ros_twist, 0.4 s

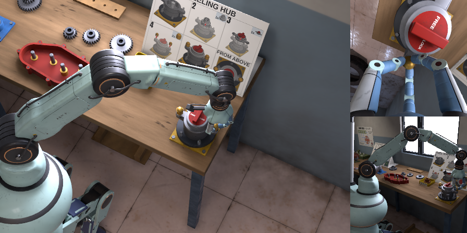R 399 -434 112, -1 1 -100, 100 3 -1, 16, tips 0 -16 146, 16 4 145, -12 9 145. Base. Camera -426 -791 1834, 40 25 -88, 54 -84 1

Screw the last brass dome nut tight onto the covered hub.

twist: {linear: {x: 0.001, y: 0.001, z: -0.002}, angular: {x: -0.01, y: 0.02, z: -2.22}}
gripper: {position: 0.001}
thumb: {thumb_x: 0.000, thumb_y: 0.000, thumb_z: 0.000}
index: {index_x: 0.000, index_y: 0.000, index_z: 0.000}
middle: {middle_x: 0.000, middle_y: 0.000, middle_z: 0.000}
cmd_vel: {linear: {x: 0.000, y: 0.000}, angular: {z: 0.000}}
